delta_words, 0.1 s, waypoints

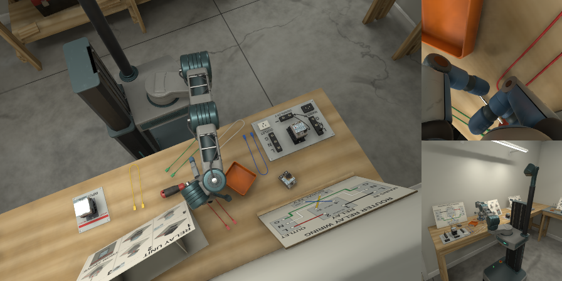R -95 1117 257, 7 95 31, -88 20 -43, 15, tips 0 -17 128, -23 0 98, 0 17 127, -126 0 136. Base. Camera 1996, -7 92 38, 100 7 0

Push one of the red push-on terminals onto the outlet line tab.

R right 30 up 30 near 60 tipnear 7 ccw 2 tipleft 4 close 1t500500500i500500500m500500501r500500500 B500500500
